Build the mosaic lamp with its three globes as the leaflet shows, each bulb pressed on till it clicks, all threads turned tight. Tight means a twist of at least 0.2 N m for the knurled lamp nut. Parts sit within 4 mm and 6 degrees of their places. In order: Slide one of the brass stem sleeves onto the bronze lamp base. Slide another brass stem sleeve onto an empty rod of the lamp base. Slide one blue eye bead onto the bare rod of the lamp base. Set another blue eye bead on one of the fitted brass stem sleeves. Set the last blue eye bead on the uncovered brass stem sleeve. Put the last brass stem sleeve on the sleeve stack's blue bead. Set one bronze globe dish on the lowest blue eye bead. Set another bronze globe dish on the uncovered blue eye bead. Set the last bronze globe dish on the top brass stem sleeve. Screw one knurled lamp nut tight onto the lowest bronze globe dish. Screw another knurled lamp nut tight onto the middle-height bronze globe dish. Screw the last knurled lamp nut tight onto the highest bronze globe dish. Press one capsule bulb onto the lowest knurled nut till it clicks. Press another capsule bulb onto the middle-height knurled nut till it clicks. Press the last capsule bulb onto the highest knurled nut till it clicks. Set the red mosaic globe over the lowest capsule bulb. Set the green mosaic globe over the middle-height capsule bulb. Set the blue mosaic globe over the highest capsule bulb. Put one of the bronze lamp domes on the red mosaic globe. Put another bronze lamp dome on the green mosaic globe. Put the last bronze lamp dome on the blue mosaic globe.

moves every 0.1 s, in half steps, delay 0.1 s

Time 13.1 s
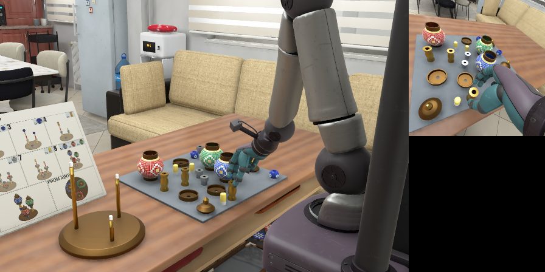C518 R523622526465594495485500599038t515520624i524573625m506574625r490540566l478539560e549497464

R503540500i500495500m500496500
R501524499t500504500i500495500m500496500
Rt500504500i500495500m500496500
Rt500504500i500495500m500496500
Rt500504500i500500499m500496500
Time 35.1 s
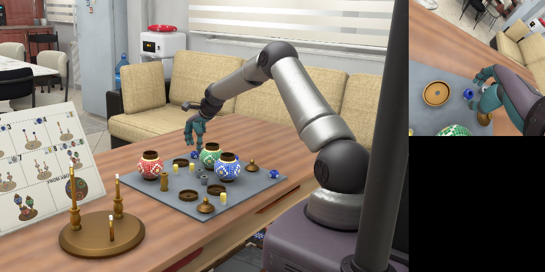C518 R491626607500600499446501584042t515518624i524575625m507575625r490540566l479539559e547535515

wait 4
R501498499
R500498497
hold
hold
R501514496
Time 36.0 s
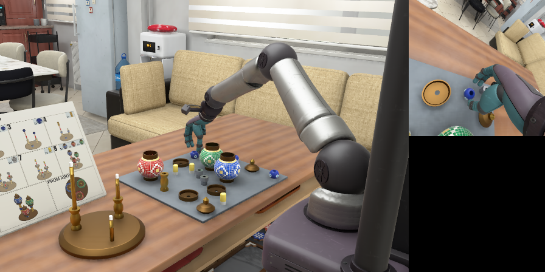C518 R491627607500600500446500584042t515518624i524575625m507575625r490540566l479539559e547536516

R503530494t500505500i500495500m500495500
R504542496
R503538497t500505500i500495500
R501526499t500504500i500495500m500495500
Rt500504500i500495500m500495500
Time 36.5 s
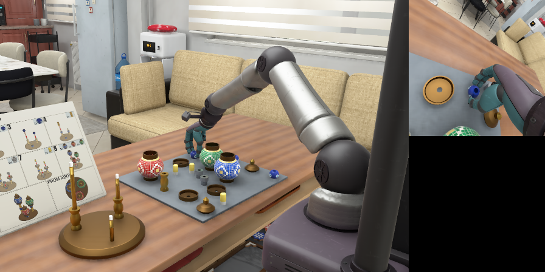C518 R491634606500600500446500584032t515523624i524570625m507571625r490540566l479539559e547538517

Rt500504500i500495500m500495500
Rt500500499i500499500m499500500
Rt500504499i500498499m500499499
Rt501509498i499496499m500497499r500500498l500501498
Rt501512497i499494498m500495498r500500497l501500497
Rt501511498
R500486497m500495499r500500497l501500497
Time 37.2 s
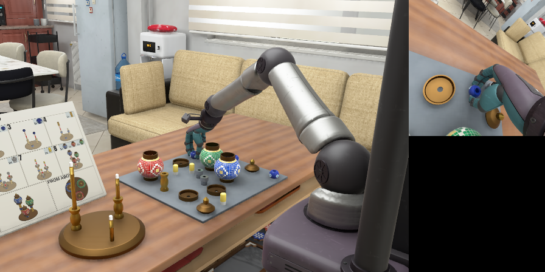C518 R491635606500600500446500584026t515526624i524567625m506567625r490540563l479539557e546539517

R500472492i499494499m500495499r500500497
R492454465l500500498
R483444434r500500497l500500498
R473446401
R467450385r500501497l500501498
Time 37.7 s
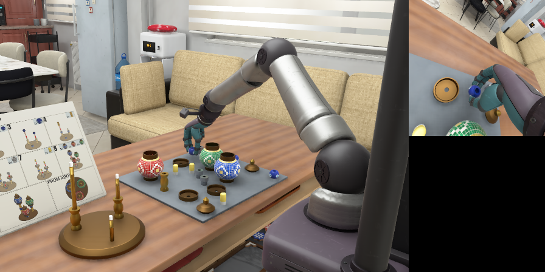C518 R489628600500600500446500584026t515526624i523567626m506567625r490540559l479539554e546533514

R464458373
R465460372
R465462369r499501499l500501499
R464462371
R464464371
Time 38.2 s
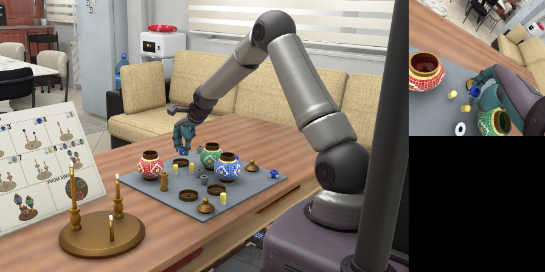C518 R482619574499600501446499584026t515526624i523567626m506567625r490541557l479541552e541516496

R465464372r500502499l500501499
R465464372
R464464371
R464462371499498499500
R464462371499494499500
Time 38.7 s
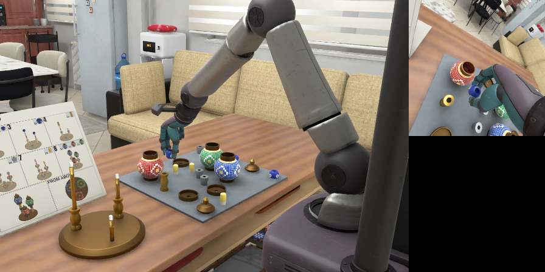C518 R474612548499600500446499584026t515526624i523567626m506567625r490543556l478542551e535506474

R465462372499490499500
R465464372500488500500
R465464372500486500500
R467464370500484500500
R465464372499482499500
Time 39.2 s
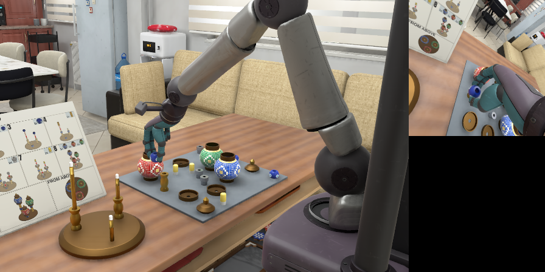C518 R467605524500600501441499581026t515526624i523567626m506567625r490543556l478542551e537500454

R465464372499482499500
R465464372499482499500
R464464371499482501500
R465462372499482501500
R467464370500482500500
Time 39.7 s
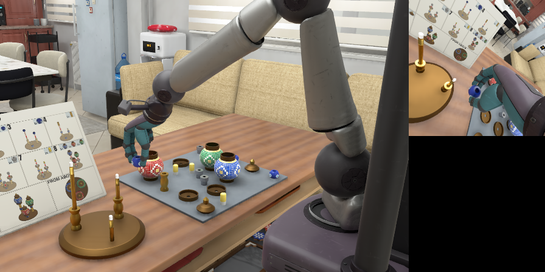C518 R458597494500600500430500572026t515526624i523567626m506567625r490543556l478542551e544496442

R465466372500482500500
R467474373500484500500
R470504382500484500500
R473540396500486500500
R480578428
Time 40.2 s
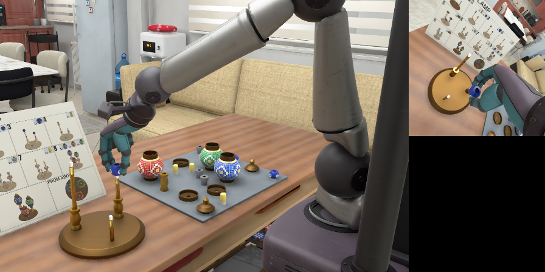C518 R451593468500600501422500563025t515526624i523567626m506567625r490543556l478542551e548495436

R489600459499494501500
R498592484
R503568494
R504538499
hold
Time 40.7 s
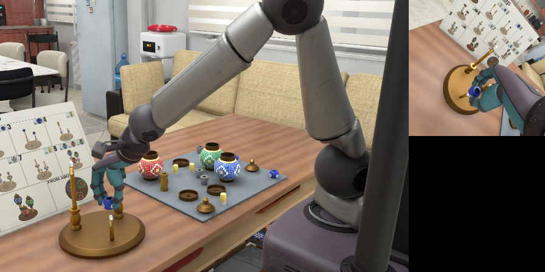C518 R449610461500600500420500560025t515526624i523567626m506567625r490543556l478542551e538500428

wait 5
R503498503
hold
hold
hold
R503506500501500499500
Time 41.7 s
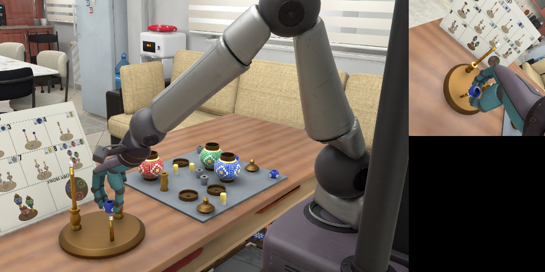C518 R449612461500600500420500560025t515526624i523567626m506567625r490543556l478542551e536501428

R504514501503500500500
R503522503
R504526501503500500500
R501536501
R503548500
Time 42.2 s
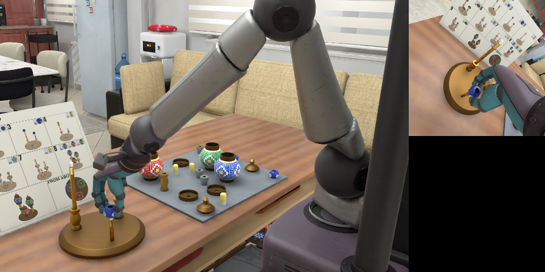C518 R449616461500600502420499560025t515526624i523567626m506567625r490543556l478542551e534503425

R503564500
R503574500
R503566500
R503550500
R503528500
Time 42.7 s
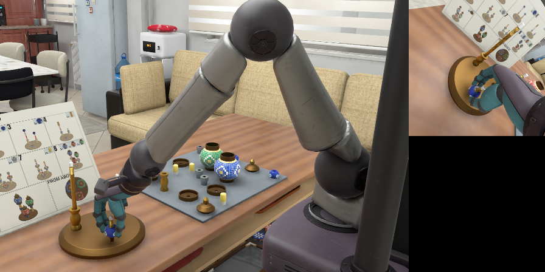C518 R449628461500600502420499560025t515526624i523567626m506567625r490543556l478542551e525510419

hold
hold
hold
R503500500500498500500t500508499i500495499m500496499
Rt500503500i500498500m500499500
Rt500499500i500501500m500501500
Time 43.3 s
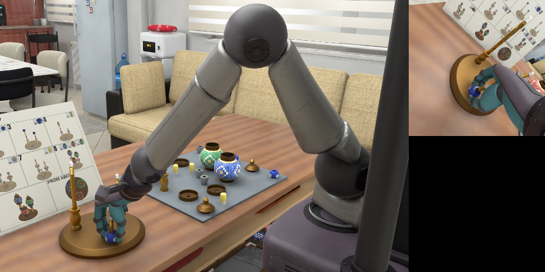C518 R449632461500600502420499560026t515526624i524567626m506567625r490543556l478542551e522513417

R503498500t500497500i499503500m500503500
R503490500t500495500i500505500m500505500
R506476503500502500500t500494500i500506500m500506500r500500503l500498504
R516454515500504500500t500497500i500504500m500504500r500499504l500499503
R535438533500508500500t500497500i500504500m500504500r500498507l501498506
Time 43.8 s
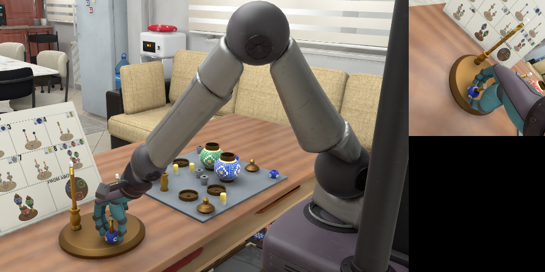C518 R449630462500600502420499560037t515520625i524573626m506573626r490543558l478541553e523511418

R560444558500512500500m500502500
R583460578500518500500r500500503l500500503
R598476592500524500500r500500502l500500502
R604484597500532500500r500500502l500500502
R606486600500540500500
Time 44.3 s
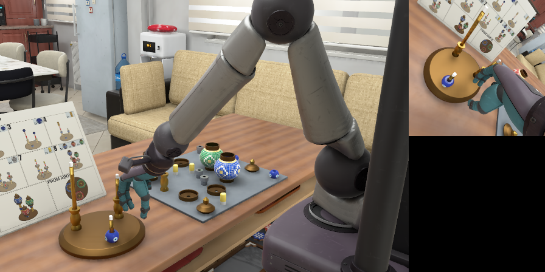C518 R463621475500600502427499568042t514519625i524576626m506575626r490541564l478540558e533503424

R606488600500544500500
R606488597500548500500r500499501
R605488599500548500500
R605488599500546500500e512490528
R606488600500540500500e512488539
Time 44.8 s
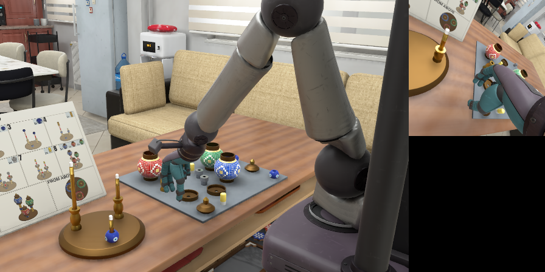C518 R485618496500600501453499588042t514518625i524576626m506575626r490540566l478539559e537501426

R606488600500534500500e514486549
R608488598500528500500e514486555
R606488597500518500500e524484567
R605490596e535482576
R591492585500500500500e544484576
